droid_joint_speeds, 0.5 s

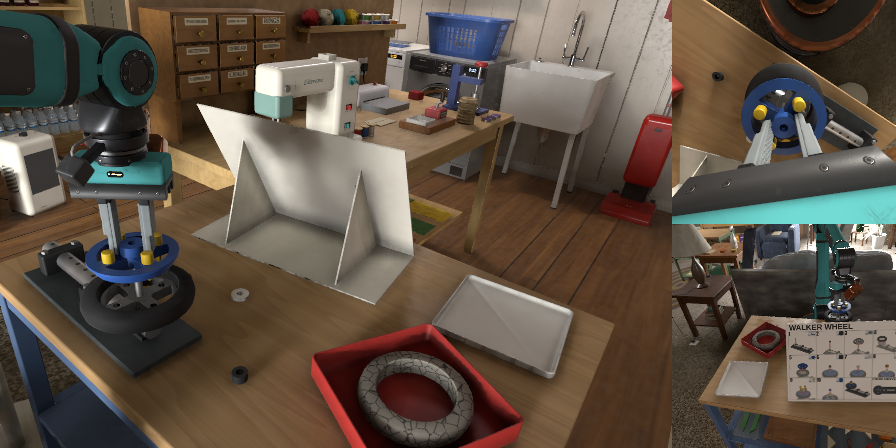R joints -38 -18 118 0 80 -29, 382 248 162, 0 -1 -100, -92 39 -1, 31. Camera 337 -352 488, 45 77 -45, 88 -47 7

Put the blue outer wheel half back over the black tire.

[0.01, 0.01, 0.02, 0.00, -0.03, -0.01, 1.00]
